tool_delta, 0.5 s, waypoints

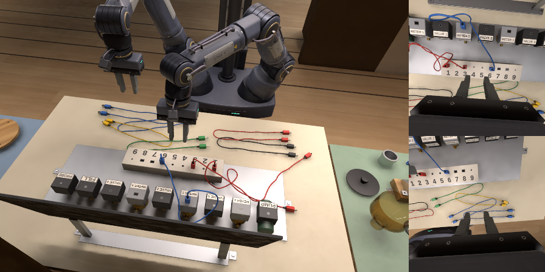R -225 544 670, 0 100 0, -99 0 14, 31. L -61 608 526, -2 99 -13, -99 0 15, 31. Base. Camera 797, 2 75 66, 100 -3 0

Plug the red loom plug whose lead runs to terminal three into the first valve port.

R500499500500500500500 L443322531501461537500 B500500500
